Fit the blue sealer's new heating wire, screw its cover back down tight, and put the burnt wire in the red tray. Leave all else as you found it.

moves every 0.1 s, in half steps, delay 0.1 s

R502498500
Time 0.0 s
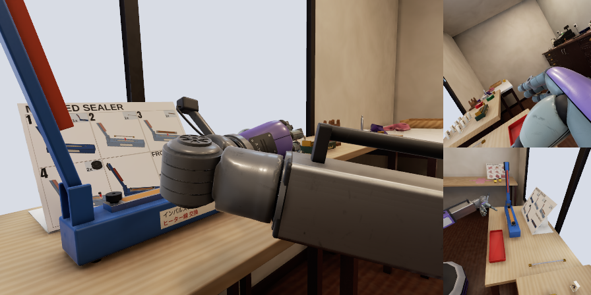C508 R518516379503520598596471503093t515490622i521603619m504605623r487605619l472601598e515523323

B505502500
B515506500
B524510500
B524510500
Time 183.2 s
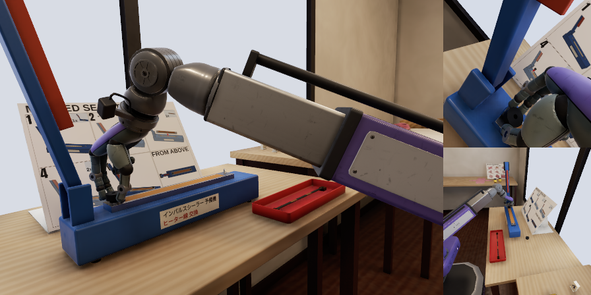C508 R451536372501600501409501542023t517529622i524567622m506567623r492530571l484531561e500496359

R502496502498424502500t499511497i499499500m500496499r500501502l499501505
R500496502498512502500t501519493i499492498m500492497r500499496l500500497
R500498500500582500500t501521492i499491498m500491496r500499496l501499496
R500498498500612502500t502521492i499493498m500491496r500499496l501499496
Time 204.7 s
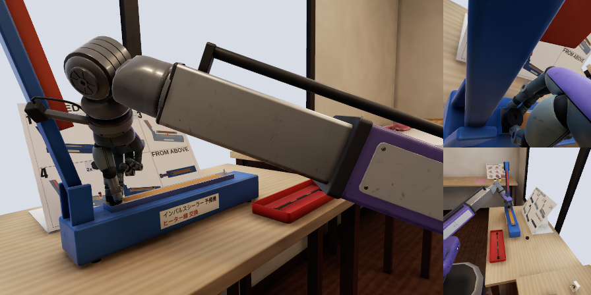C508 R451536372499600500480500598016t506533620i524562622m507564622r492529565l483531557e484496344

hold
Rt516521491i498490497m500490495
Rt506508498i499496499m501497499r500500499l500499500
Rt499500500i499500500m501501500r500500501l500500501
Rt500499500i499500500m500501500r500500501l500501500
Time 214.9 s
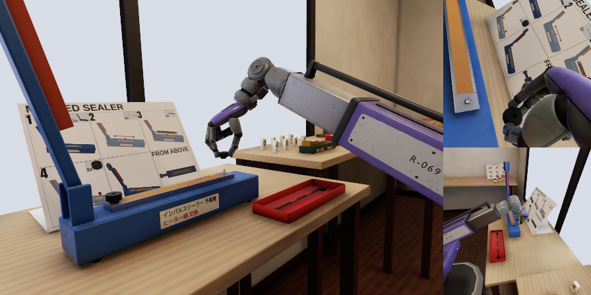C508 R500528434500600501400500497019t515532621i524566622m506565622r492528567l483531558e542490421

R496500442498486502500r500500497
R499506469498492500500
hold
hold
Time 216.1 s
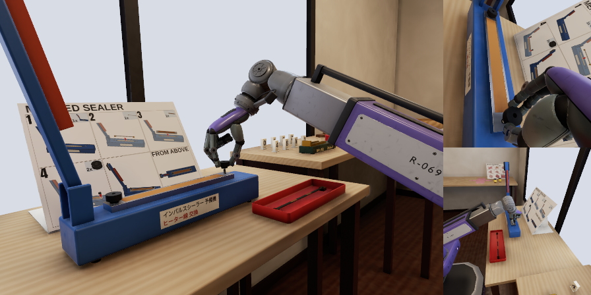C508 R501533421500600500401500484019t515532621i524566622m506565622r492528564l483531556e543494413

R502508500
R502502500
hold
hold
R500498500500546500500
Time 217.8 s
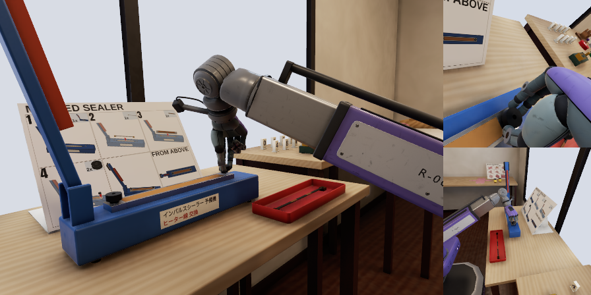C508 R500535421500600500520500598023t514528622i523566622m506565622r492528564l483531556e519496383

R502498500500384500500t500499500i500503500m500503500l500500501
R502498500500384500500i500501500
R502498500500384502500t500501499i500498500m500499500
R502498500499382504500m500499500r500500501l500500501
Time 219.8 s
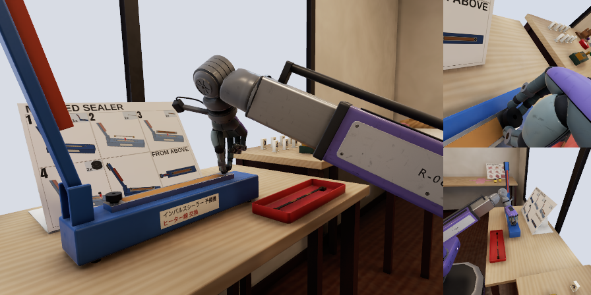C508 R500535421500600500521500598023t513527622i524565623m506565622r492530575l483531566e519496383

R502498500500384500500t500499499i500503500m500503500
R502498500500384502500m500502500
R502498500500384502500t499501499i500499500m500499500
R502498500500384502500i500499500m500499500
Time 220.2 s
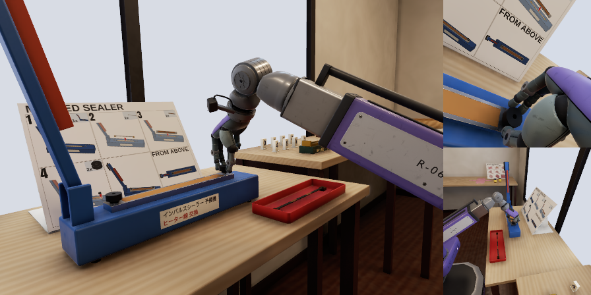C508 R500536421501600500445501584026t515527621i524568623m506567622r492530575l483531566e537497388

R502498502500384502500t500500501m500500501r499501503l499501505
R502496502498382502500t501503501m500502501
R502496500498398502500
R502498500498476502500t501504500m500501500
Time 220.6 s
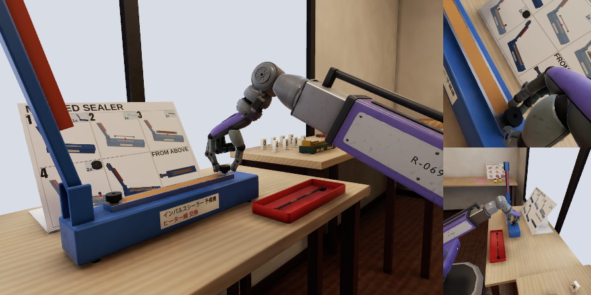C508 R500535421501600501401501516025t514527622i524567623m506567623r491531578l482532569e544497404

R502500500498560502500t501504499i499497500m500496499r500500499l501500500
R500498498500604500500t501512496i499493499m500492498r500499496l501500497
R500498500500616500500t503519493i498490498m499489496l502499496
R500498500502618500500t503519492i498490497r501499496
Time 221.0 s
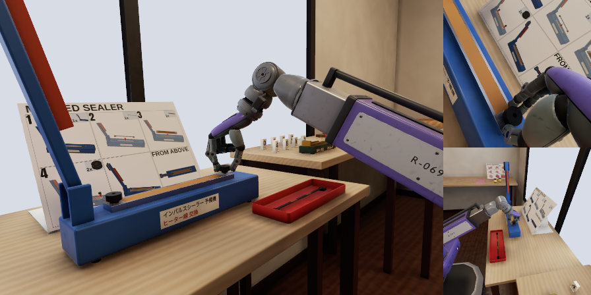C508 R501536421501600500406501535021t514530622i524566623m506566623r491531578l482532570e544497400

R500498500502616500500t504520492i498489497m499490496r500499496l502500496
R500496500502616500500m500491497r500499496l502500496
R500496502502618500500t502515495i499492498m500494498l501500498
R500496502500616498500t501505499i500497500m500498500r500500501l500500501
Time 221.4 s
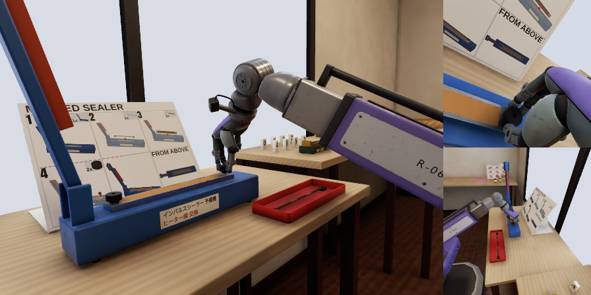C508 R501536421500600500464500593019t514531621i523565623m506564622r492530573l483531564e533497385

R500496502500610498500t499500500i500501500m500501500r500501502l499500502
R500496502500572498500t500500499m500501500l499500502
R502498502500530498500t501500500i500502500m500501500l500500502
Rt502501499i500502500m500502499
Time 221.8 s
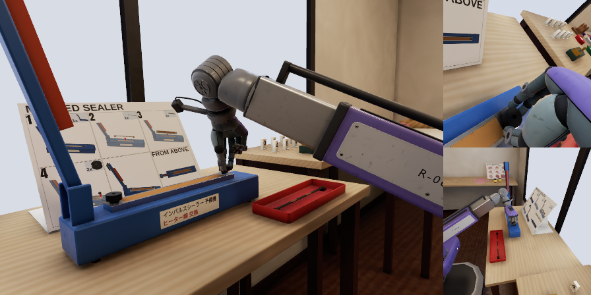C508 R500535421500600500532500595023t512528622i523566623m506565622r492530574l483531565e516496383

Rt502501500m500502500
R500498500500492500500t502501499
R500498500500454500500
R502498500500412500500
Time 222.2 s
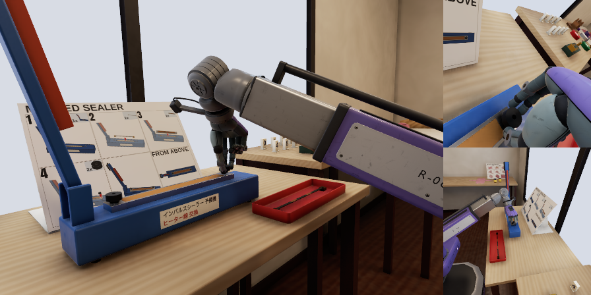C508 R500535421500600500533500594026t513527622i524568623m506567622r492531575l483531566e515496383

R504500501500390500500
R504498501500386502500t501501500
R502498500500382502500t500501500
R502498500500382502500t500498501m500501501r500501503l499501505
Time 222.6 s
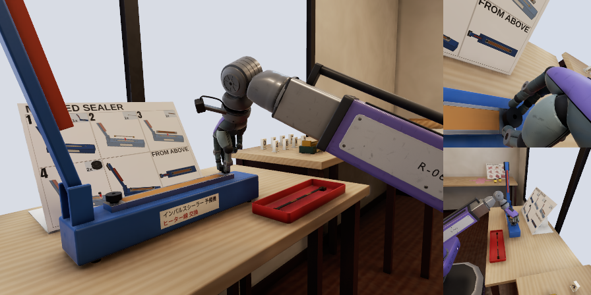C508 R500536421501600500464500593025t515528621i524568623m506567622r492531575l483531566e532497385

R502498500500382502500t500504500i500499500m500499500r500500502l500501504
R504496501498384502500t501510497i500495499m500495498r500499498l500501500
R504496503498384502500t502517495i499492499m500491497r500499496l502499496
R502496502497398504500t500498500i500499500m500501500r500500501l500501502
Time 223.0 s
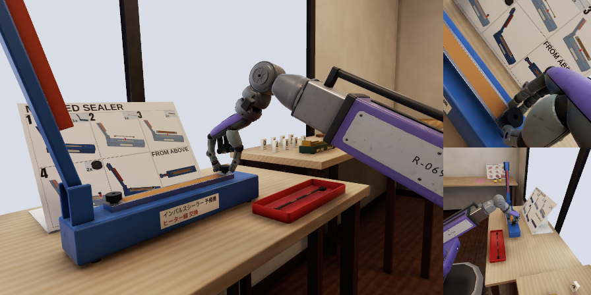C508 R500536421501600501407501536023t515529621i524567623m506567622r492531577l482532569e544497399

R502496502499476504500t499503499m500499500r500501502l500501503
R502498500500560502500t499512497i499497499m500496499r500500499l500501501
R502498498500604500500t499518494i499494498m500492497r500499496l501499496
R502498500500616500500t501518494i499493498m500491497l502499496
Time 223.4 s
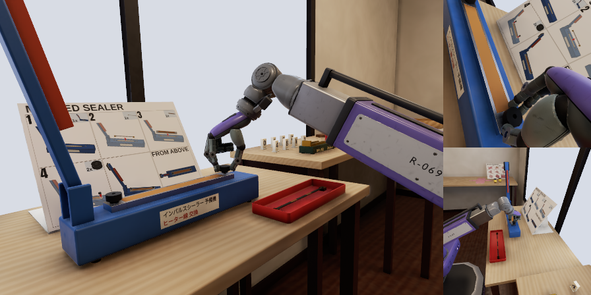C508 R500536421500600501401500516022t516530621i524566623m506566622r492531577l482532569e545497404

R500498502500616500500t502518493i499492498m500490496r500499496l502500496
R500498502502616500500m499490496r500499496l501500496
R502498502502616500500r500499496
R502498502502616500500t501514495i499494499m500493498
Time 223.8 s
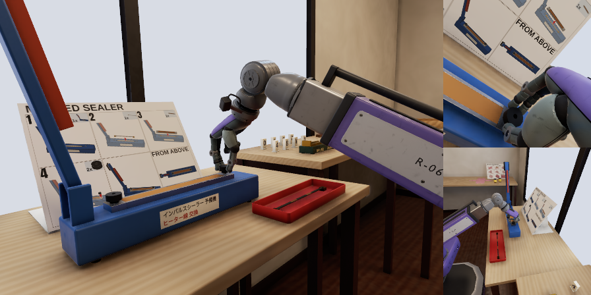C508 R500536421500600500445500584020t516531621i524565622m506566622r492530573l484531563e537497388

R502498502500616498500t500505499i500498500m501498500r500500501l500500501
R502498502500602498500t499500500i500501500m501501500r500501502l500500502
R502498502500526498500t500499500m500501500
R504500501498438498500i500502500m500501500
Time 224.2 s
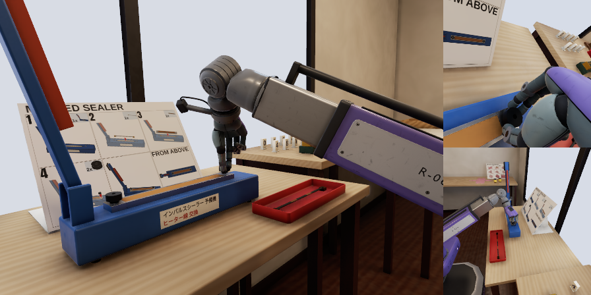C508 R500535421500600501522500598022t515529622i524565622m507566623r492529572l483531562e519496383

R504500501498394500500i500501500m500501500
R504498501500382500500i500499500
R504498501500380500500t499502499
R502500500500382502500t499500500i500502500r499501505l499501507
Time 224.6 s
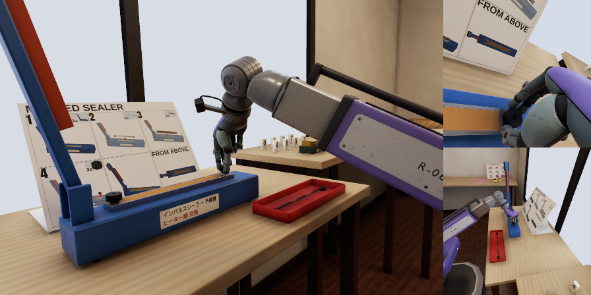C508 R500535421501600500465500594025t516528622i524567622m507567622r492530573l483531563e533497385

R502498500498382502500t499499500r499501504
R502498500498382502500i500503501r499501504
R502498502498382502500i500503500m500496500l500501503
R502496502499398504500i500502500m500501500
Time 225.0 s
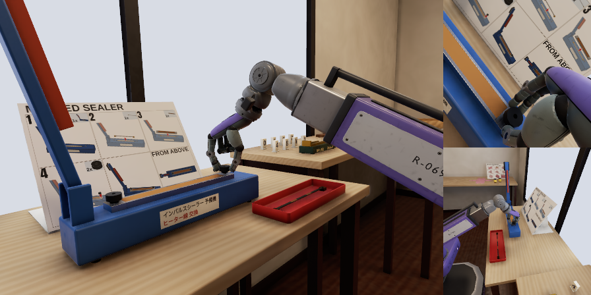C508 R500536421501600501407501536026t515527622i524569623m507568622r491531578l482532569e544497399

R502496502499474504500t501508498i499497499m499497499r500500498l501500500
R502498500498558502500t501516496i499492499m499494498r501499496l501499497
R503498496498604500500t502522493i499490499m499490497l502499496
R500498498500616500500t503520493i499492499r500499496l502499496
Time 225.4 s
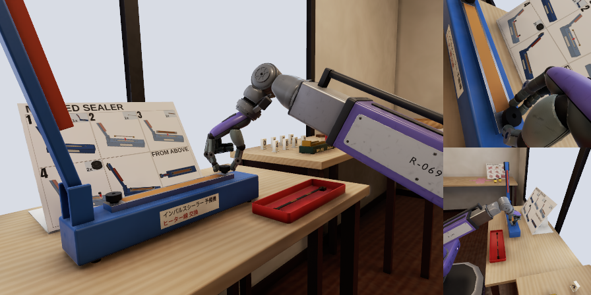C508 R500536421500600500401500516022t514529621i523567622m506566622r491531577l482532569e544497405

R500498498502616500500t504519493i499492498m500490496r500499496l502500496
R500498500502616500500t504519493i499491498r500499496l501499496
R500498500502616500500r500499496l501499496
R500498500502616500500t503515495i499494499m500493498l501500498
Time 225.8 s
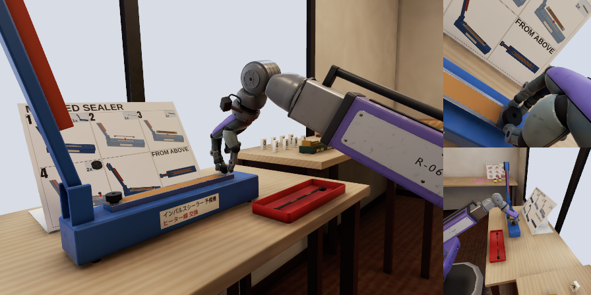C508 R501536421500600500445500584020t514531621i524566622m506565622r492530573l484531563e537497388

R500498502500618498500t501505499i499498500m500498500r500500501l500500501
R500498502500602498500t500500499i500501500m500501500r500501502
R500498502500524498500t500500499
R502500502500440498500t501500500i500502500m500501500l500501502
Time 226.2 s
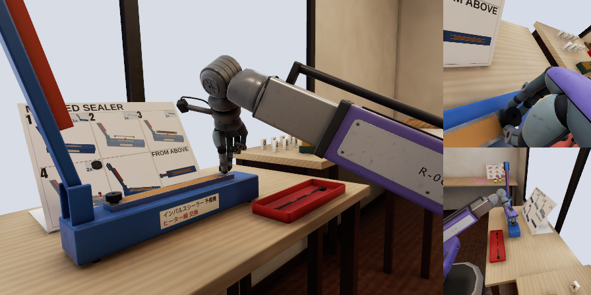C508 R500535421500600500522500598022t513529622i524566623m506565622r492530573l484530562e519496383

R504500501498394500500t501500500i500502500m500501500
R502498500498384500500
R502498500500384502500i500499500
R502498500500384502500i500497500r500500501l500500501
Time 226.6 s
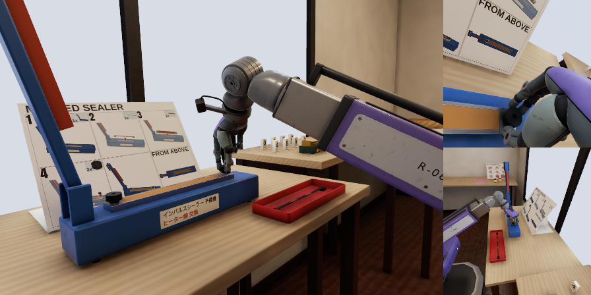C508 R500536421501600500464501593025t514528622i524568623m506567622r492531574l483531564e533497385

R502498500500384502500m500499500
R502498502500382502500t501499500i500501500r499501504l499502507
R502498502498382502500i500501500m500496500
R502496500498398502500t501504500i499498500m500499500l499501505
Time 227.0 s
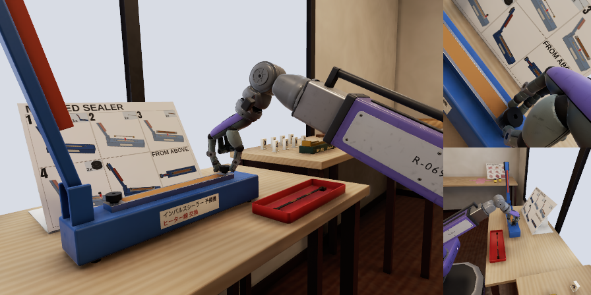C508 R500536421501600501407500536024t514528621i524567623m506567622r492531575l483531566e544497399

R502498500498474502500t502513497i499493499m500495498r500499497l500500499
R502498500498558502500t502520494i499490498m500492497l501499496
R502498498500604502500t501517494i499492498m500493497
R502498500500616500500t502517494i499491498m500491497r501499496l502500496
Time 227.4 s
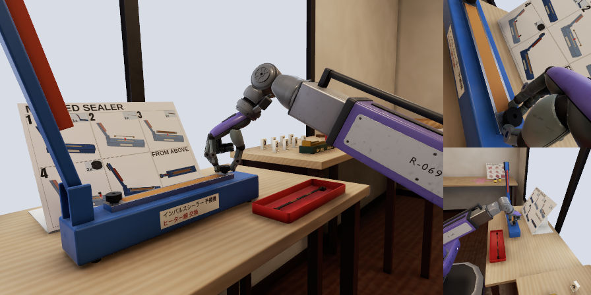C508 R500536421501600500401500516021t515530622i524565623m506566622r491531577l482532568e544497405

R500498500500618500500t503518493m500491496r500499496l501500496
R500498500502618500500r500499496
R502498500502616500500r500499496l501499496
R500498502502616498500t502513495i499493498m499493497l501500498
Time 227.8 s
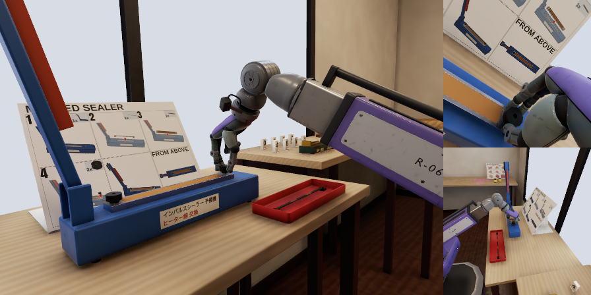C508 R500536421500600500446500584020t515531621i524565623m507566622r491530572l483531563e537497387

R500498502500618498500t500504499i499498500m500498500r500500501l500500501
R502498502500610498500t499500500i500501500m500501500
R502496502500572498500
R502498502500528498500t500500499i500501500m500501500
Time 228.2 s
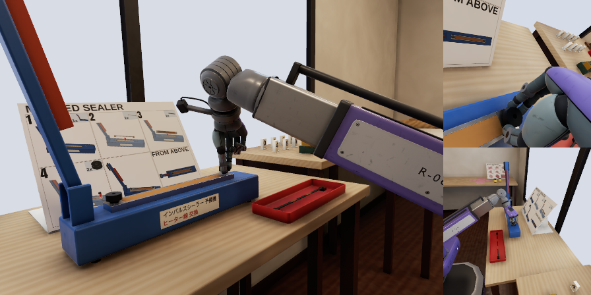C508 R500536421499600500523500597022t514529622i524565623m507566622r492529572l483531562e518496383

Rt501500500i500502500m500501500
Rt501500500i500502500m500502500
R502498500500492500500t501500500m500501500
R502498500498454500500
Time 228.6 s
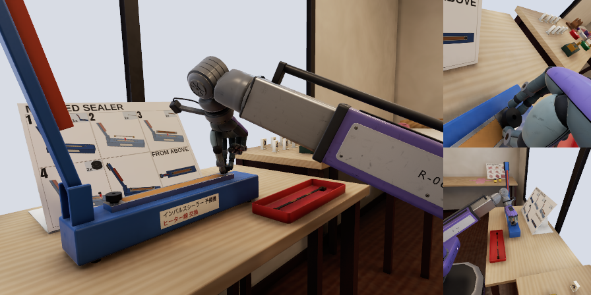C508 R500536421500600500535499594026t514527622i524567623m507567622r492529573l483531563e515496384

R502498500498412500500
R502500500500388500500
R502498498500384502500
R504498501500384502500r500501501l500500501
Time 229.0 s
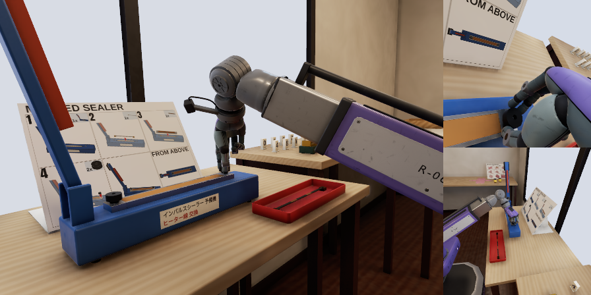C508 R500536421501600500484500599026t515527622i524568623m507568622r492529573l483531563e527497383

R504498501500382502500r500502505l499501508
R502498500499384504500r500501503l499501505
R502496500499382504500t500501500i499499500r500501504l499501507
R502496502500382502500t500504500i499496500m500497500
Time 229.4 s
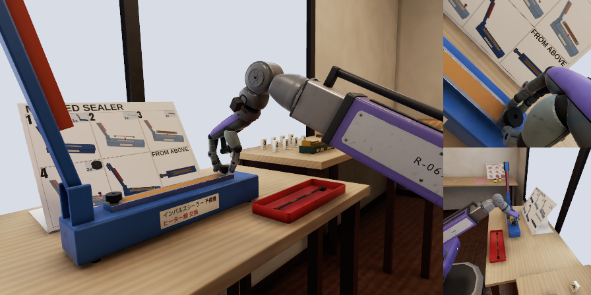C508 R500536421501600500416501555026t515527622i524568623m507568622r492531576l482532568e542497395

R504496503498398502500
R502498502498478502500t500499500i500496500m500497500
R502500500498560502500t500503499i500499500m499500500
R503500496500604502500t501511497i499495499m499497499r500499496l501500498
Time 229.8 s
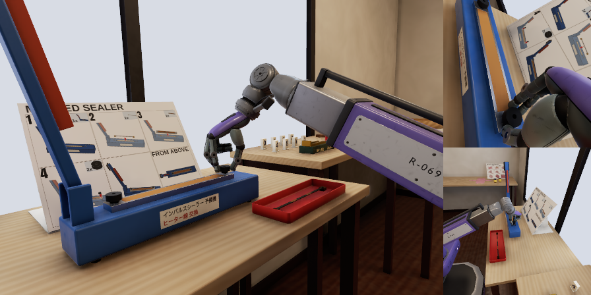C508 R500536421501600501400501500023t515528622i524566623m507566622r492531579l482532571e544496409

R502498500500614500500t502518494i499492498m499493497l502499496
R502498502502616500500t502520493i499490497m500490496r500499496
R502498502502618500500i499489497m500489496r500499496l502499496
R502498502502616500500r500499496l501499496
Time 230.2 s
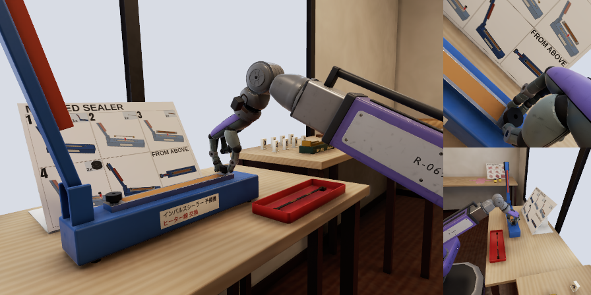C508 R500536421500600499429501571019t515531621i524564623m506566622r492531576l483531567e540497391

R502496502502616498500t501514495i498492498m500492497r500499497l501500498
R502496502500618498500t500505498i499498499m500498499r500500501l500500501
R504498501500602500500t500500499i500501500m500501500
R504496501502522500500t500499500i500501500r500501502l500500503
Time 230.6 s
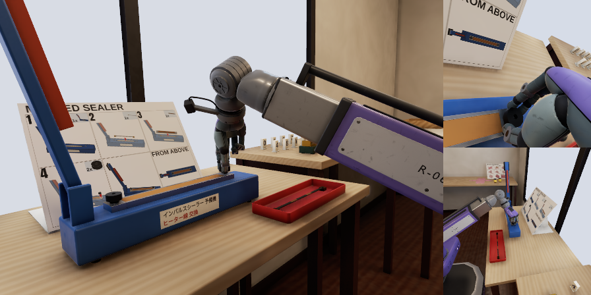C508 R500536421500600500506500600020t515530621i524564623m507566622r492530573l483530564e523497383

R504498501500438498500i500501500m500501500
R504498501500392500500i500501500m500501500
R502498500500384502500t499500500i500502500
R502498500500382502500l500501500
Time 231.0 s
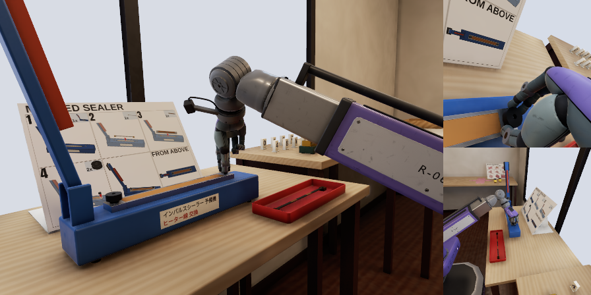C508 R500536421501600500485500599024t516527622i524566623m507567622r492531575l483530566e528497383

R502498500500382502500t500502500i500499500m500499500
R502496500499380504500i500498500
R502496502499382504500t500499500i499501500r499501503l499502504
R502496502499382504500t499500500m500501500
